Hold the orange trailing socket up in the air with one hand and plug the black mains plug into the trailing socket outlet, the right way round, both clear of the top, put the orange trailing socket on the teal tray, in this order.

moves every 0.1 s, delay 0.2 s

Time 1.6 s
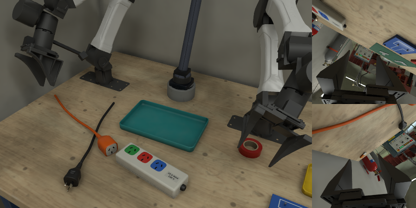C535 R416615434481572434570463439075 L556616362448562441584528454075

hold
R504500496501497501500
R511500491502491502497
R523501480504481505500
R535502469505471508497
R543503460506464511500
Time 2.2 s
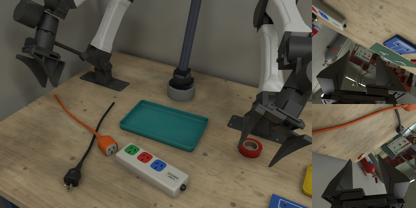C535 R420616432485573433575464444072 L555616362448562441584528454075

R546504457505462512500
R548505454504461513500
R549507454503460513495
R546509457502459512500
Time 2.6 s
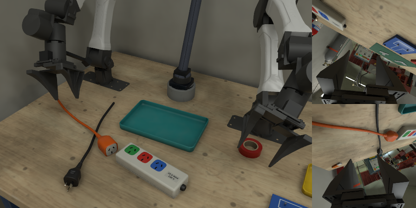C535 R438618418508578438596478484069 L556616362448562441584528454075

R542512463501459512500
R536514469500461511500
R529515476500464509500
R520512485501473506500
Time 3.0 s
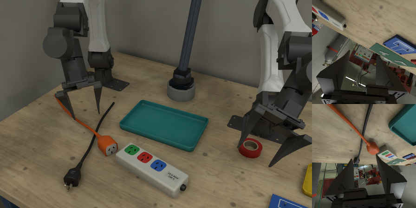C535 R455623403526583450592494538064 L556616362448562441584528454075

R511507493501485503497
R505502498501494500497
hold
hold
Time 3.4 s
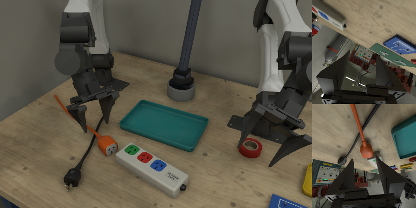C535 R461627398533585458578501563061 L556616362448562441584528454075

hold
R504504497501499500500
R507508495
R511513490500499501500
R513517486498499501500
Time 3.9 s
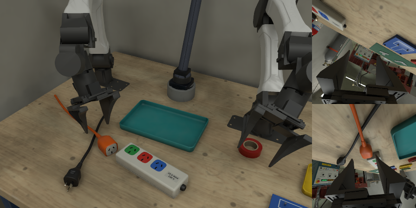C535 R462628398533585459577500563061 L555616362448562441584528454075

R513520486
R510522490500500502500
R505525496
R502526499
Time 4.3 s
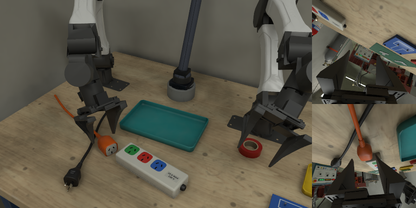C535 R467633392533584458576503565061 L556616362448562441584528454075

R501523500
R501518500
hold
R500508501
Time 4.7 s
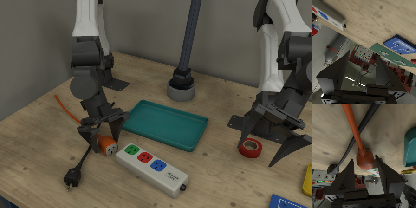C535 R468640391533585458576503565061 L555616362448562441584528454075

hold
R500507501501501500460
R500507501501501500460
R500507501501501501460
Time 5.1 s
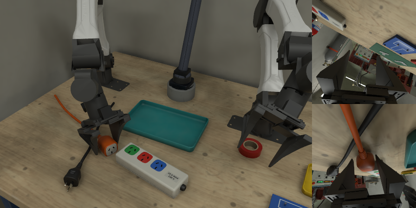C535 R468640391533585458576503565059 L555616362448562441584528454075

R500506501501501501490
R499507501501501501490
R499507501501501500490
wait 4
R501497501
R501486501
R501466500
R501444495
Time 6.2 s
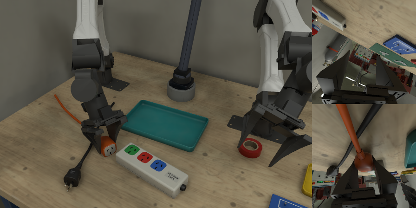C535 R468640392533586460576501565041 L556616362448562441584528454075

R502429487496504500500
R502427481495508500500
R502439471496514500500
R501454462498520500500
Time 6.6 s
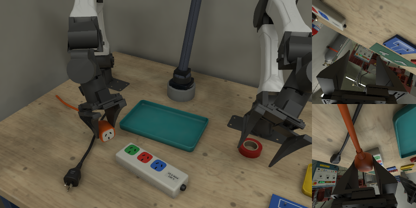C535 R468620389531586459579501561041 L556616362448562441584528454075

R499476453500526499500
R497494449501529499500
R497505447502530500500
R499509448501529500500
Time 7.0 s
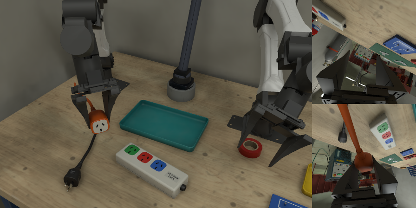C535 R468607374519584450593501538041 L556616362448562441584528454075

R500520453500525499500
R500533463500520499500
R500548478501513500500
R500554489
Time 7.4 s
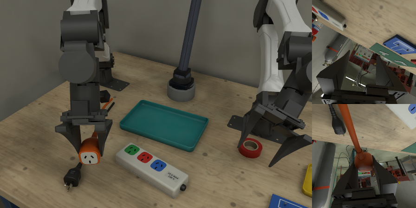C535 R467613355502584446600500502041 L556616362448562441584528454075

R500552495500503501500
R500546498
R499537498
R499531500
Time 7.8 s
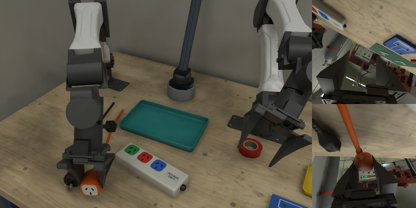C535 R467632351497585447600500494041 L556616362448562441584528454075

R499525501
R498521501
R499516500
hold
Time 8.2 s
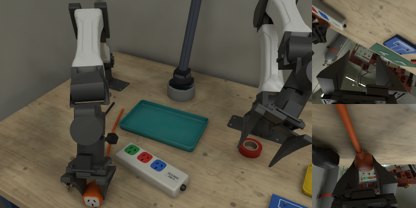C535 R467640351497585447600500494041 L556616362448562441584528454075

hold
R498514503503501501520
hold
hold
R498512503
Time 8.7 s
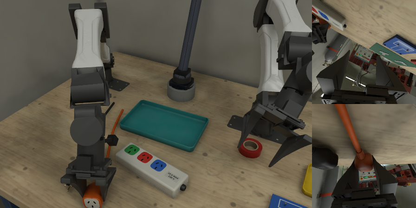C535 R467640350497584445600500494041 L556616362448562441584528454075

hold
R498511503
R498508503
R498498504
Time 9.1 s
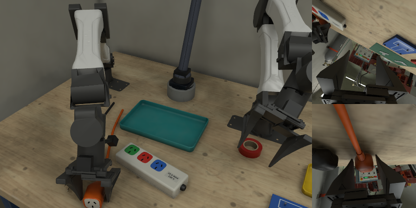C535 R467641350497584446600500494061 L556616362448562441584528454075

R499486507
R492472509
R487458513500503500496
R476451519498505500500
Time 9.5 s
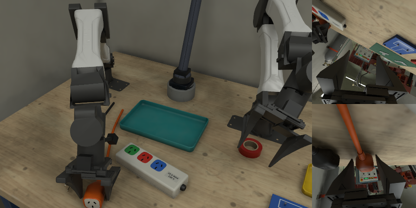C535 R467640351497585448600500494061 L556616362448562441584528454075

R465453525497506500496
R461472531499507499500
R464493533501506499500
R476506526502504499500
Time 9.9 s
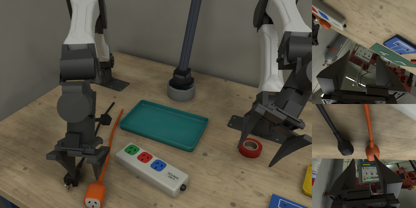C535 R459628359494586449599501489053 L556616362448562441584528454075

R488507516501502500500
R495501506
hold
hold
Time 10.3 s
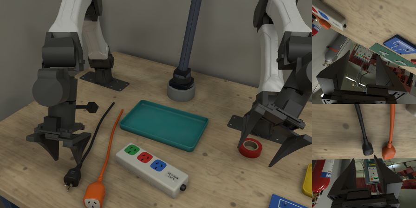C535 R448629368491587452598501482053 L555616362448562441584528454075

hold
R500495496499499500500
R502499493502499500500
R503506489507499500500
R505517487510499500500
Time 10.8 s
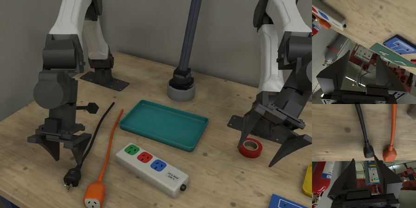C535 R448629369490588454598501482053 L556616362448562441584528454075

R505526493510499500500
R505528499508499501500
R503524501
R501519500
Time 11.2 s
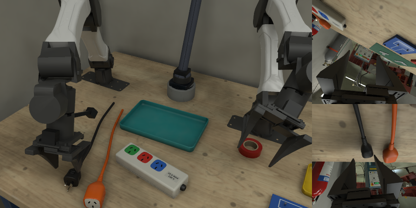C535 R449633365491591461598503483053 L555616362448562441584528454075

R500514498
R501513499501500500500
R501513501
hold
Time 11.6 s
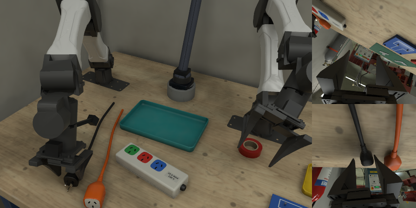C535 R449638364490592463599503483053 L556616362448562441584528454075

hold
R500510502502500500460
R501510502502500500460
R502510502502500500460
